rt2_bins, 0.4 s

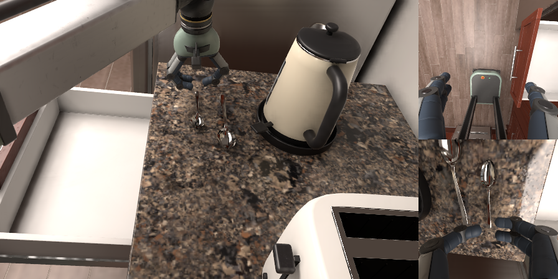R 654 -575 956, 7 -12 -99, -5 99 -13, 20, tips 0 -19 129, 12 18 130, -12 18 130. L 555 -15 1101, 0 0 -100, 0 -100 0, 126, tips 0 75 145, 12 -74 147, -12 -74 147. Camera 15 -528 1435, 70 -10 -71, -2 -99 13

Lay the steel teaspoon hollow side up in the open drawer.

0 130 127 110 125 125 124 214 128 128 128 128 128 128 128 128 128 128 128 128 128 128 128 0 128 128 128 128 128 128 128 128 128
